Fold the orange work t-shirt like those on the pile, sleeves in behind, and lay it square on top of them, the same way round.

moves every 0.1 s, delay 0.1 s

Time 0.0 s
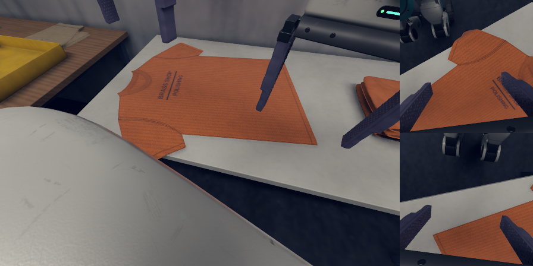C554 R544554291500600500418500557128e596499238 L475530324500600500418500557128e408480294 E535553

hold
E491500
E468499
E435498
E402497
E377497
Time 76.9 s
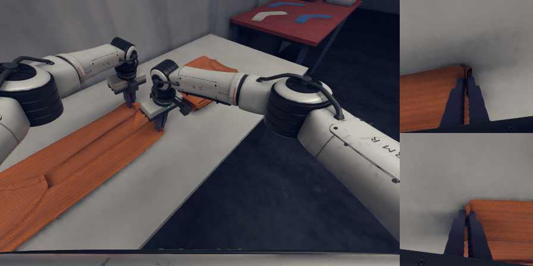C553 R461623349472595514432491427006e542548298 L424623383472595514568509573007e430544301 E500552

R501504501
L500504500499500500500
hold
hold
hold
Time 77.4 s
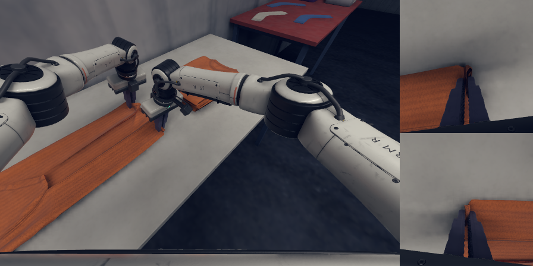C553 R461623349472595513432490427006e541549298 L424623383472595513568510573007e431545301 E500552

hold
hold
R502499501 L501499501501500499500
R502495501501500499500 L502495501502500499500
R502490501 L501490501503500498500
R502486500502500499500 L502486501503500498500
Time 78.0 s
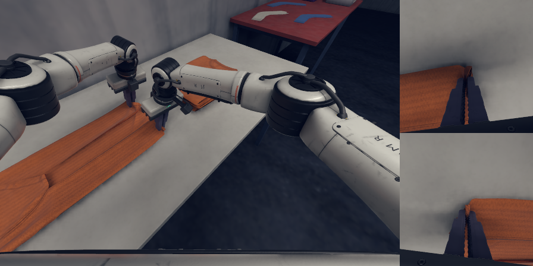C553 R462621349472595514432491427006e542548298 L425621382473595515568508573006e428543300 E500552

R502484501 L502484502503500497500
R503483501502500500500 L503483502504501497500
R503481502502500500500 L503481502504500497500
R503479501502500499500 L504479502504500497500
R504477502 L504478503504500497500
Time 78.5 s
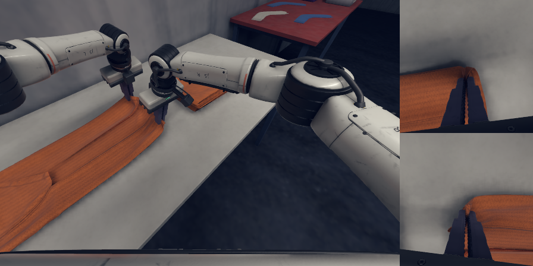C553 R463613350473595517432494427006e546543299 L426613383477595521568500573005e419536299 E500552

R505476503502500500500 L504476503505500497500
R505474503502500500500 L505474504505500497500
R506472503502500500500 L506472505505500497500
R506471504502500500500 L506471505505500497500
R507470504502500500500 L507469505506500498500
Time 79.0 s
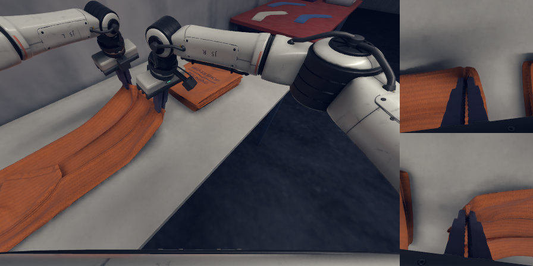C553 R466598351474594522432498427006e549535300 L429598386483594531568489573005e412529296 E500552

R506469504502500500500 L507469506506499498500
R508469505502500500500 L507469506506499497500
R507469505502500501500 L508469506505500497500
R507469505502500501500 L507470506505500497500
R507470505502500501500 L507470506506500498500
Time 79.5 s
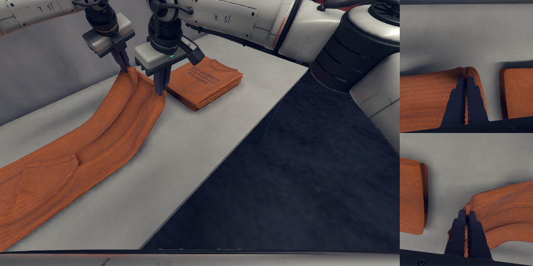C553 R470581354473593525432500427006e553526300 L433581389487591540566478571005e410522294 E500552

R507471506502500502500 L507471506506499498500
R507472506 L507471506505499498500
R507472506501500501500 L507472507505499498500
R506473505502500502500 L506473506505499498500
R507474506 L506474506505500499500e504487498
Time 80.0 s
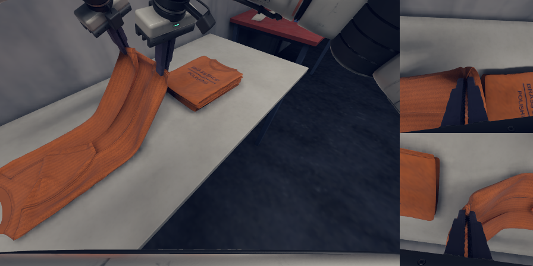C553 R474565357470591528432500427006e556519299 L437565392490586549564468570005e410517292 E500552

R506476506501500501500 L506475506504500499500
R505477505501500501500 L506477506504499498500
R505479505501500501500 L505479505504499498500
R505480506502500501500 L505480505504500499500
R505482505501500501500 L505482505504500499500
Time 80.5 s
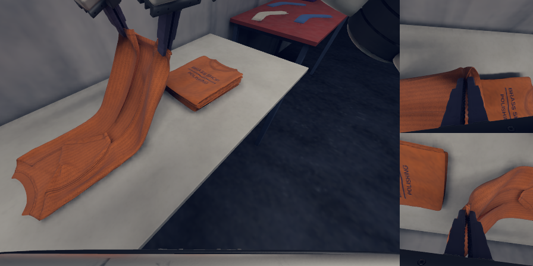C553 R477552360468590530432500427006e557514297 L440552395492583556563461568005e412511291 E500552

R505484505501500501500 L504484505503499499500
R503486504501500501500 L503486504503499499500
R503488503 L503488503
R501493501 L502493502502500500500
L501497501
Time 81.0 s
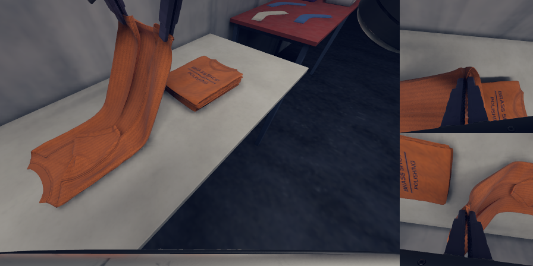C553 R479545362467589531432500427005e556511296 L442545397492580559561457566005e414509291 E500552

hold
hold
R501499500
hold
hold
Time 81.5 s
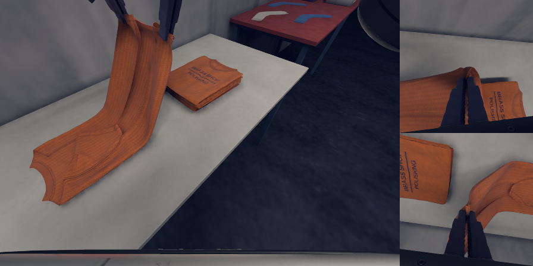C553 R479544362467589531432500427005e556510296 L442544397492580560561456566005e414508291 E500552

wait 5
R496501497499500501500 L496500496499500500500
R492501493 L492500493
R489500490498500501500 L489500491
R488500489497500502500 L488501489499501500500
R487501488497500502500 L487501487
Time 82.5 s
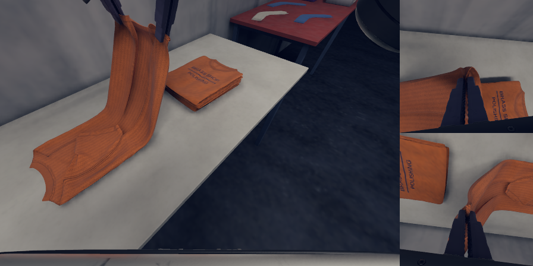C553 R476545359466589530432498427005e555510296 L439545395492580559561457566005e411508290 E500552

R486503487497500502500 L486502486498500500500
R484503485496500502500 L484503485498500500500
R483503484495500503500 L483503485
R482504483496500503500 L482504484498501500500
R481505482496499503500 L482505483
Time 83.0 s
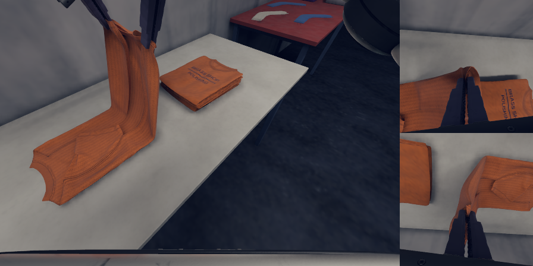C553 R468546352462589524432490428005e552511296 L431546387493581558562458566005e400509284 E500552

R481506482495499503500 L481505482498500500500
R480506482495500502500 L480506482497500500500
R480507482495500502500 L480508482497501500500
R480509481495499501500 L480510481497501500500
R481512482495499501500 L480512481497501499500
